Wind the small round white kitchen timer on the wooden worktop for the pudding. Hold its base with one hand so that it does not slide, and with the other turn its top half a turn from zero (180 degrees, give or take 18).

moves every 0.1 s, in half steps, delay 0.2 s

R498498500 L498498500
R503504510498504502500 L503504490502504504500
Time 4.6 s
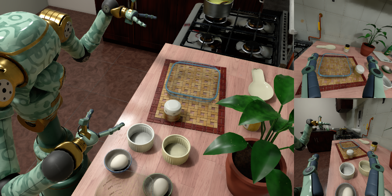C544 R473630366550507586587496450083t500451596i500549597e406670338 L502623483590511458459485410083t500550596i500451597e426669497

R511514525498510504500 L511510477505508513500
R521526545495518507500 L519520458507514523500
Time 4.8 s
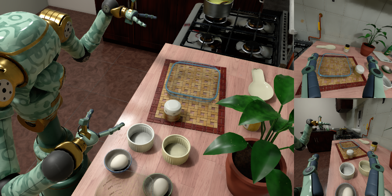C544 R473631367551508586586496450083t500450596i500549597e406670338 L502624482589512457459485410083t500550596i500451597e426669498

R531536560493524511500 L529528439512520532500
R526530551493520507500e496502504 L524524448511518527500
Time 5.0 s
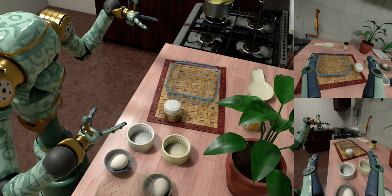C544 R476634372555511583583498444083t500450596i500549597e405671340 L504626478586520453456483412083t500550596i500451597e428667500

R511514525498510504500e482476462 L511512477
Re476452431
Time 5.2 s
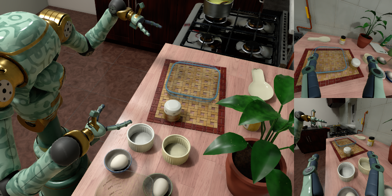C544 R479637378561515578578499438083t500450596i500549597e405672341 L507629472579532448451482414083t500550596i500451597e432663504

Re476440425 L494498497500500500500
Re482434431
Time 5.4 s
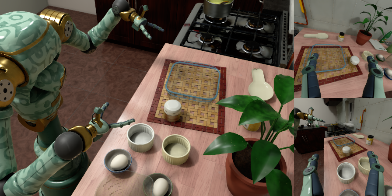C544 R480638378562515577578499437083t500450596i500549597e402667333 L508630472579533448451482415083t500550596i500451597e433662504

Re487430438 L498498500
Re492428445
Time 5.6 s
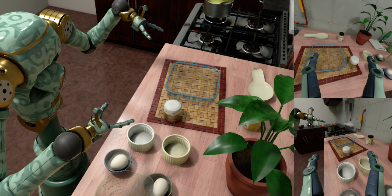C544 R479638378562515577578499437083t500450596i500549597e400660326 L507630471579533448451482415083t500550596i500451597e433662504

Re497430453 L498498500
R498498502e500432462
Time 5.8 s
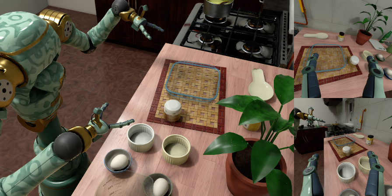C544 R480638378562515577578499437083t500450596i500549597e399653320 L507630471579533448451482415083t500550596i500451597e433662504

Re503438470
Re505444476
